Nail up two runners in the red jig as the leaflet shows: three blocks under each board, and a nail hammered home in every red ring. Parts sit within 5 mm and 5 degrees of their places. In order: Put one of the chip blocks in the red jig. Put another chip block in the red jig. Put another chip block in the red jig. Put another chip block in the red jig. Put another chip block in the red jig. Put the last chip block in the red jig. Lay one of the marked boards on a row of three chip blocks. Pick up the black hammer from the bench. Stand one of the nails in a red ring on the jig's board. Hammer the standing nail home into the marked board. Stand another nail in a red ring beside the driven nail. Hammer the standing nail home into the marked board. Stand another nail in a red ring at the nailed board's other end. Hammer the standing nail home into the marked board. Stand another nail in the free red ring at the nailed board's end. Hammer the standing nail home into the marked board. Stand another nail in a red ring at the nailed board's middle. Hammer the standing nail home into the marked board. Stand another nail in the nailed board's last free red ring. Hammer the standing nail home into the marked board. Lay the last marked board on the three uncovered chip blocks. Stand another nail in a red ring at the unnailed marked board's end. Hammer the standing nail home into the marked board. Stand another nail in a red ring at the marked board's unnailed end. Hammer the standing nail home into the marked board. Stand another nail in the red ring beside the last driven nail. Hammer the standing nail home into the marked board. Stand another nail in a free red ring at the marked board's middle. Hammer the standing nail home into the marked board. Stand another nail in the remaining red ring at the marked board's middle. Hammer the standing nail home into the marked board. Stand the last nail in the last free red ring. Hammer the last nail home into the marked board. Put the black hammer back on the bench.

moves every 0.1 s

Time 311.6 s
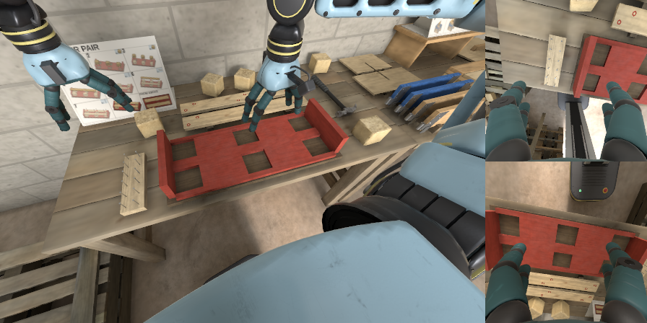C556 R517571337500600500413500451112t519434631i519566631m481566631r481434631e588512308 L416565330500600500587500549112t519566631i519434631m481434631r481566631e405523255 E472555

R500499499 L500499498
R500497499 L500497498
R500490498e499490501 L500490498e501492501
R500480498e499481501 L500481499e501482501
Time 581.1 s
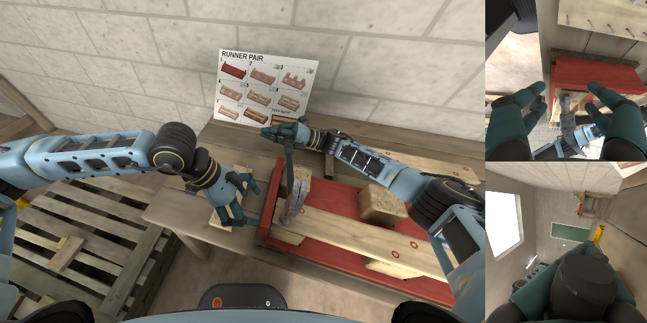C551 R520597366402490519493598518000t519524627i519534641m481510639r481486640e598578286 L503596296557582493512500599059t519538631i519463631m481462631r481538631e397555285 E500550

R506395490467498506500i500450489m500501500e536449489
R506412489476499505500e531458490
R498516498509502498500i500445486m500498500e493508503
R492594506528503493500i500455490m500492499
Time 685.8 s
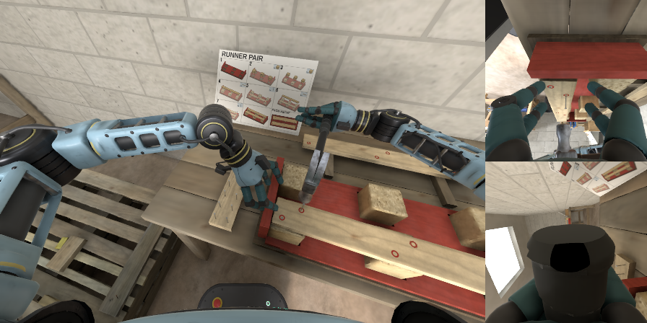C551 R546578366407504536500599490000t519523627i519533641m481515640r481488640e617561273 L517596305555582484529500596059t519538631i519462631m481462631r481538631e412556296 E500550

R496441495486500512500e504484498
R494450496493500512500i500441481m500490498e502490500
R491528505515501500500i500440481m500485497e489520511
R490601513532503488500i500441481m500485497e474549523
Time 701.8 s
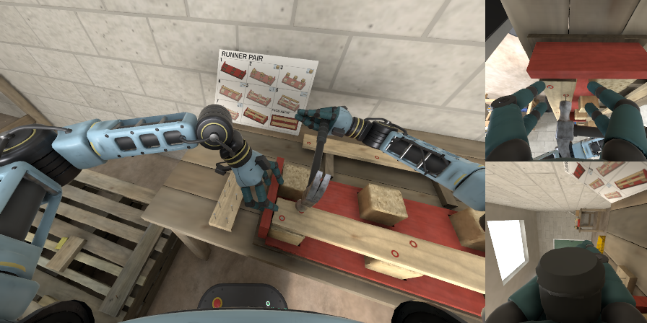C551 R547576367407491536491600501000t519522627i519532641m481514640r481489640e614565275 L517596305555582484529500596059t519538631i519462631m481462631r481538631e412556296 E500550

R503426488477498510500i500441481m500501500e514470489
R498518502503500498500i500448486m500498500e494508507
R493602513530503487500i500446485m500498500e471546527
R492612513532503486500i500443483m500498500e467551528
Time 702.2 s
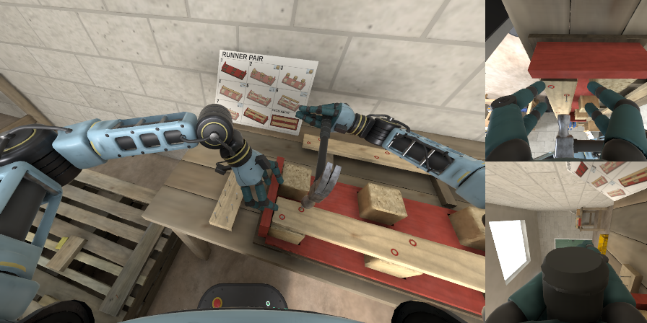C551 R547584369407490535494599510000t519523627i519532641m481515640r481489640e614564276 L517596306555582484529500596059t519538631i519462631m481462631r481538631e413556297 E500550

R495560505516503492500i500442482m500495499e482527515
R500475494491501502500i500441481e510487493
R503417486475499509500m500498500e525462483
R504396484470498512500i500440481e526456479
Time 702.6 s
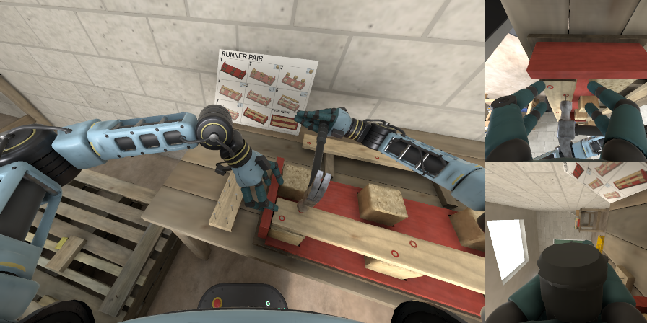C551 R547577368407491536491600502000t519522627i519532641m481516641r481489640e614566276 L517596305555582484529500596059t519538631i519462631m481462631r481538631e412556296 E500550

R503419488475498510500i500441481e516467486
R499508501500500499500i500460492e496503506
R494597512528502487500i500457491m500492498e472543527
R492613513533503486500i500454490e467551528
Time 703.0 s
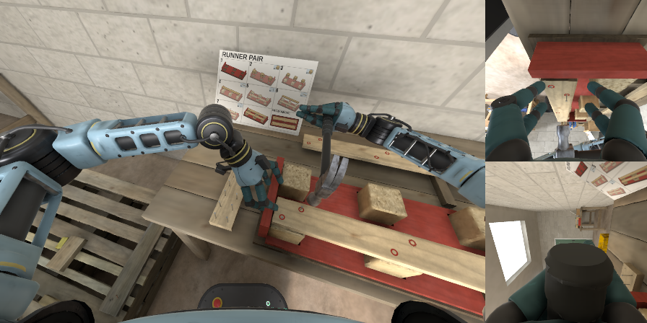C551 R547584369407491535494599509000t519524626i519534641m481512640r481489640e615564276 L517596306555582484529500596059t519538631i519462631m481462631r481538631e413556297 E500550

R494566506519503492500i500449488m500495499e479532516
R499481495494501502500i500447487m500498500e507492496
R503420486476499508500i500444485m500501500e525464482
R505397484470498512500i500443484e527454479
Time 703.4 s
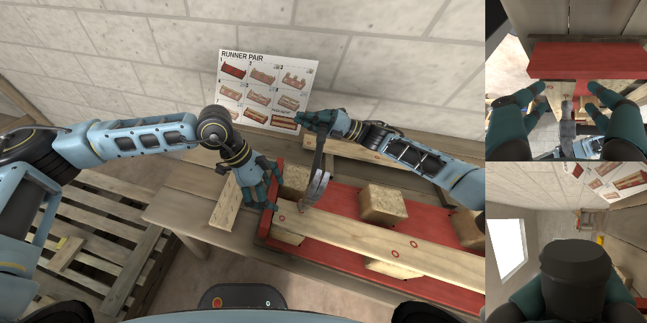C551 R547578368407491536491600503000t519523627i519533641m481515640r481489640e613566276 L517596305555582484529500596059t519538631i519462631m481462631r481538631e412555296 E500550

R504413487473498511500i500440482m500501500
R499498500497500500500m500494499
R494591512527502488500m500493499
R492615514533503485500e467553527
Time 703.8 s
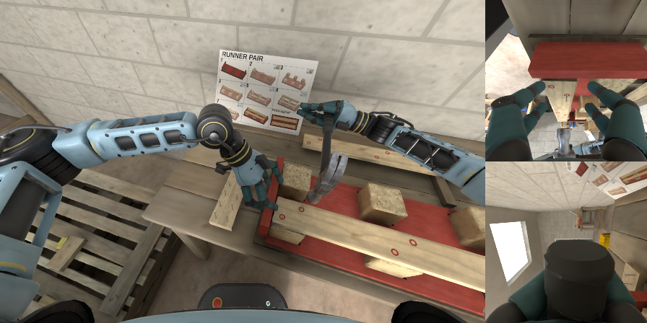C551 R547582369407491535494599508000t519523627i519533641m481512640r481489640e615563276 L517596306555582484529500596059t519538631i519462631m481462631r481538631e413556297 E500550

Ri500440481e477534517
R499489496496501501500m500498500
R503425487478499508500m500501500r500501500
R504398484471498512500e527455478
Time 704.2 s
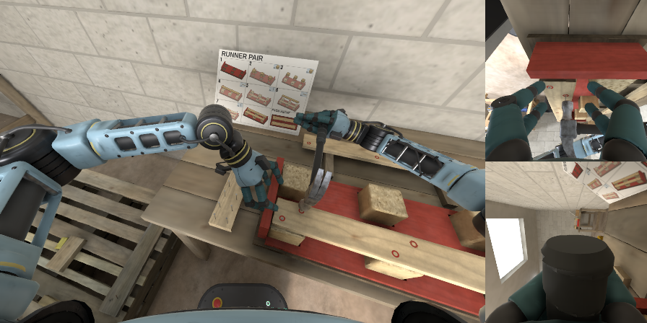C551 R547584368407491536493599507000t519523627i519533641m481510640r481489640e613567276 L517596305555582484529500596059t519538631i519462631m481462631r481538631e412556296 E500550

R504407486472498511500m500501500e519461484
R499488498494500502500i500449487m500493499e501495501
R495584511524502489500i500446485r500499500e476537523
R492617514533503485500i500444484m500496499e466552530
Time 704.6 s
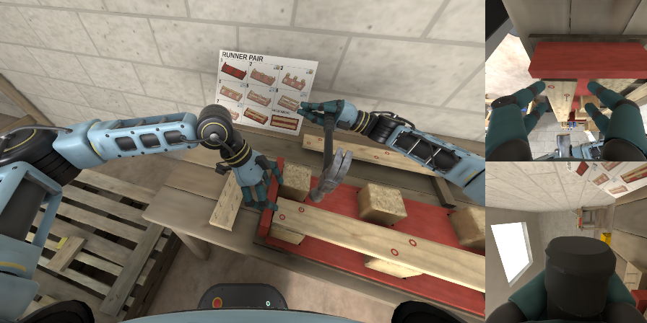C551 R547581369407491535493600507000t519523627i519533641m481512640r481489640e616563276 L517596306555582484529500596059t519538631i519462631m481462631r481538631e413556297 E500550

R494580509523503490500i500441482m500496499e475537519
R498512501497502496500r500501500e498501504
R502464496474500500500i500440481m500499500e515472493
R503454496471500501500i500441481m500501500r500504499e516468493
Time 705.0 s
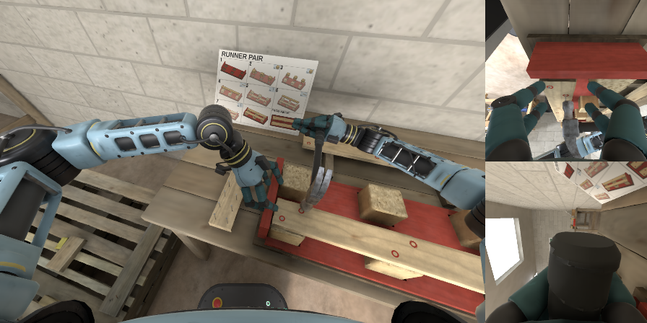C551 R547587369407497536497600500000t519523627i519532641m481510639r481488640e612568278 L517596305555582484529500596059t519538631i519462631m481462631r481538631e412556296 E500550

Ri500440481m500500501r500501500e509479495
R500488500i500441481m500498500r500501500
Rm500497500
R500498498497500500500m500493499
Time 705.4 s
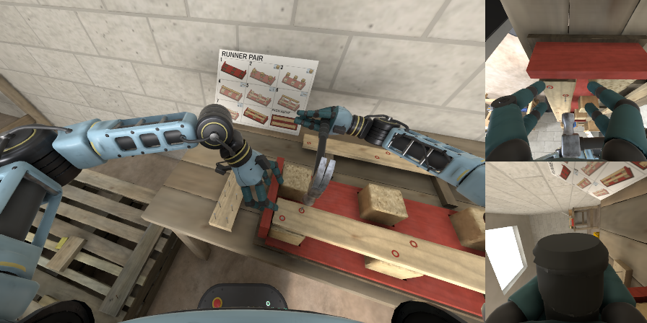C551 R547583369407499536496600493000t519523627i519532641m481519641r481490640e614563276 L517596305555582484529500596059t519538631i519462631m481462631r481538631e412556296 E500550

Rr500499500
R498496498495500500500m500490499
R496465492491499505500m500489498
R493424483485499511500m500488498r500499500
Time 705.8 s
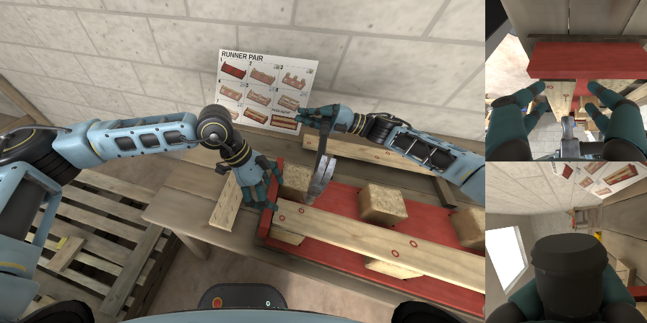C551 R547577368407498536494599491000t519523627i519532641m481517641r481489640e615562275 L517596305555582484529500596059t519538631i519462631m481462631r481538631e412556296 E500550

R490463486499500506500m500487498e508491491
R488556499524502493500m500486497e485529513
R490608509534503486500m500489497e471550525
R494584510524503489500m500492498e476540519
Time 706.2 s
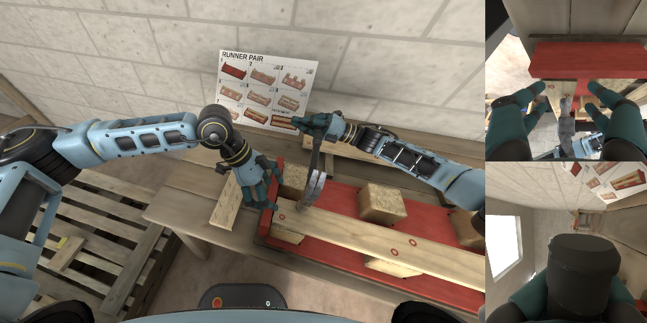C551 R544591369407493536498599515000t519523627i519532641m481504638r481488640e613567277 L517596306555582484529500596059t519538631i519462631m481462631r481538631e412556297 E500550

R500492499496500501500e502496500
R505398486468497512500m500504501e525453482
R505405484473498511500m500507502r500501500e523457483
R499505497503501498500i500450487m500502500r500501500e497504504
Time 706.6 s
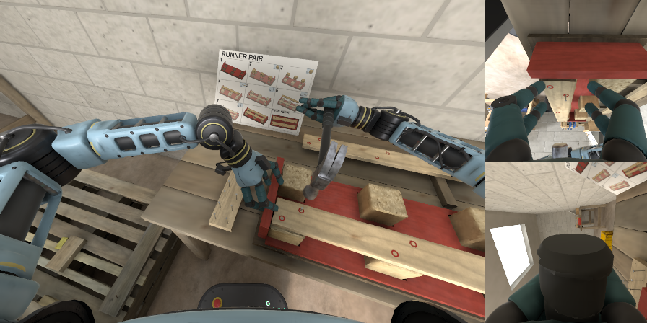C551 R545570366407493536490599494000t519523627i519532641m481511640r481487640e617560274 L517596305555582484529500596059t519538631i519462631m481462631r481538631e412556297 E500550

R494590509525503488500i500467495m500497499e474542523
R494591512525502489500i500464494e473543522
R498515503503501498500i500459493m500501500e496506504
R503415489474498510500i500455493e522463483
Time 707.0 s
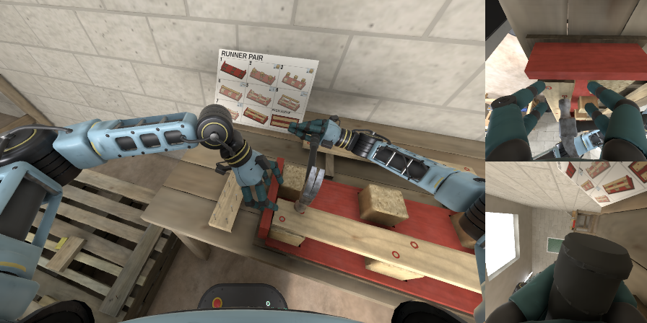C551 R544590368407494536498599511000t519525626i519536641m481510639r481487640e611570277 L517597305555582483529500596059t519538631i519462631m481462631r481538631e412555295 E500550

R505393483469498512500i500452491r500501500e526454479
R500482494497500501500i500450490e503494498
R494575507522502489500i500461495m500496500e477536521
R494594512527502488500i500458493m500496500e472545524
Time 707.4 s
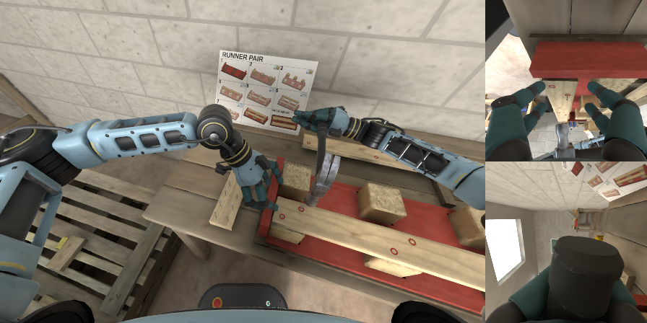C551 R545587369407494536498599511000t519524626i519535641m481512640r481488640e614565277 L517596306555582484529500596059t519538631i519462631m481462631r481538631e413556297 E500550

R498535505509501496500i500455492m500498500e489516510
R503435491479499508500i500452491e518469487
R505388483466498513500i500450490m500500499e527450480
R501460492490500504500i500447488m500498499r500501500e509484494
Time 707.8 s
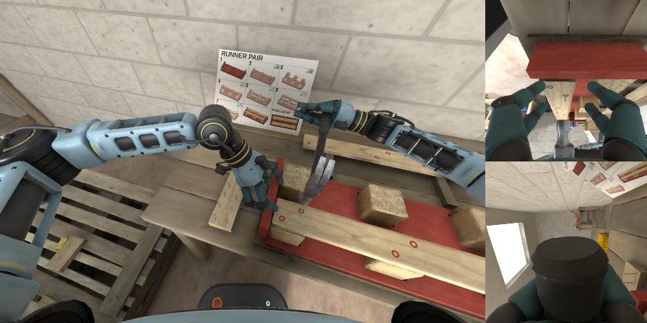C551 R545570366407493536490599494000t519524626i519534641m481518641r481487640e616561274 L517596305555582484529500596059t519538631i519462631m481462631r481538631e412555296 E500550

R495565506519502491500i500462495m500492499e479532519
R493601512528503487500i500460494m500494499e471547525
R496554507515502494500i500456493m500499500e484526513
R501451494485500506500i500453491e514476491
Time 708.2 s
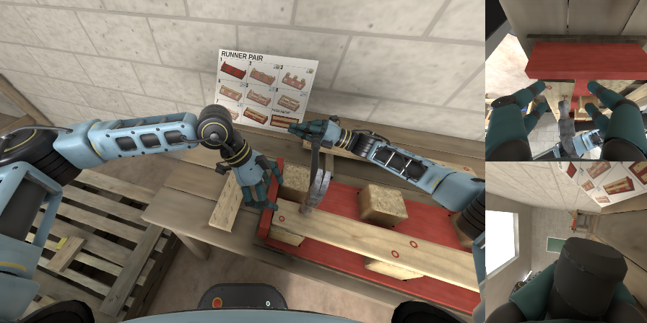C551 R544593368407494536499599514000t519525626i519536641m481510640r481486640e610570277 L517597305555582483529500596059t519538631i519462631m481462631r481538631e412556295 E500550

R505384484465498514500i500450490r500501500e528449479
R502438490483500506500i500448489m500498499r500501500e515474489
R496548504514502493500i500463495m500492499e484525514
R494602511528503487500i500464495m500493499e471547525
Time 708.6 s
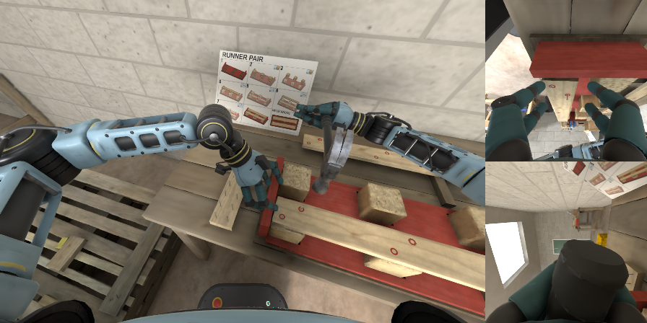C551 R545583369407494536497600506000t519525626i519536641m481511640r481487640e616563276 L517596306555582484529499596059t519538631i519462631m481462631r481538631e413556298 E500550

R496571509i500459494m500498500e479533517
R501471497491500504500i500455493e508487496
R504386484466498513500i500453492m500501500e528450479
R503419487478499509500i500449490e519465487
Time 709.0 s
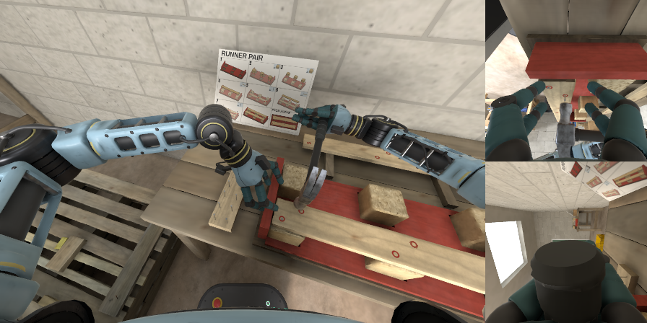C551 R545573367407493536492600497000t519525626i519535641m481520641r481487640e615563275 L517596305555582484529500596059t519538631i519462631m481462631r481538631e412555296 E500550

R497528500510501496500i500459494m500496499e489515511
R494599511527502487500i500463495m500495499e471545525
R495584511523502490500i500461495e475539520
R500492500497501501500i500456493m500498499e503497498
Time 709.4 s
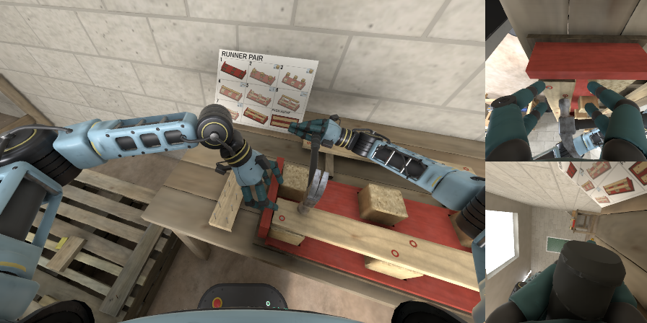C551 R544594369407494536499599516000t519526625i519538641m481512640r481487640e610570278 L517597305555582483529500596059t519538631i519462631m481462631r481538631e412556295 E500550

R504400486469498512500i500454493m500498500e526455480
R504406484473498511500i500450491r500501500e523459483
R498508497504501498500i500448490m500498500e496504505
R494591510525503488500i500464496e473542523
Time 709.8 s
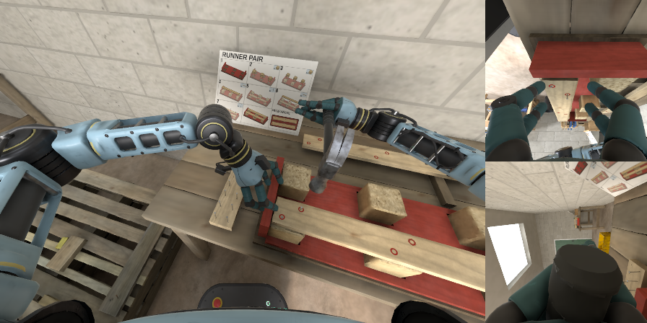C551 R545578368407494536494600502000t519525626i519536641m481513640r481487640e616561276 L517596306555582484529499596059t519538631i519462631m481462631r481538631e413556298 E500550

R494592513525503489500i500462496m500496499e472544523
R499515503503501499500i500459495m500499500e495508505
R503416489474498510500t500529467i500454493m500499500e522460485
R505394483470498512500i500451491r500501500e527453479
